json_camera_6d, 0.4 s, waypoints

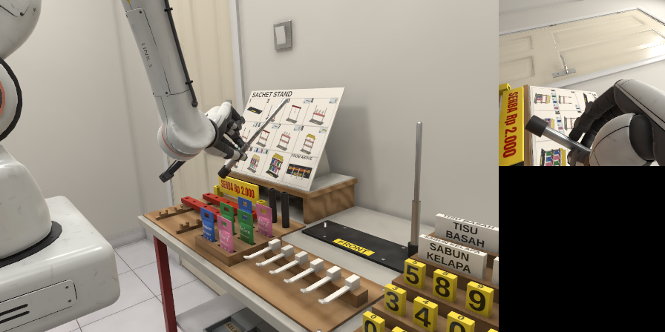R -27 -39 946, 60 38 71, -34 -68 65, 9, tips 22 50 176, 34 81 177, 8 81 177, -14 61 80, -31 59 72. Base. Camera 376, -7 -97 -22
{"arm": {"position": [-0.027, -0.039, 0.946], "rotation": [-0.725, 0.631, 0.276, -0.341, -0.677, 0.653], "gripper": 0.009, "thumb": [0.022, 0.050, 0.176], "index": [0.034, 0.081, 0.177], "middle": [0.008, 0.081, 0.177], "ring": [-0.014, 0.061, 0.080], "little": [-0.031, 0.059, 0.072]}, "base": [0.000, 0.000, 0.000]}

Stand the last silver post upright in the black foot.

{"arm": {"position": [0.037, -0.053, 0.915], "rotation": [-0.471, 0.870, 0.144, -0.684, -0.463, 0.563], "gripper": 0.000, "thumb": [0.024, 0.080, 0.164], "index": [0.031, 0.068, 0.172], "middle": [0.008, 0.067, 0.170], "ring": [-0.014, 0.062, 0.079], "little": [-0.030, 0.059, 0.073]}, "base": [0.000, 0.000, 0.000]}
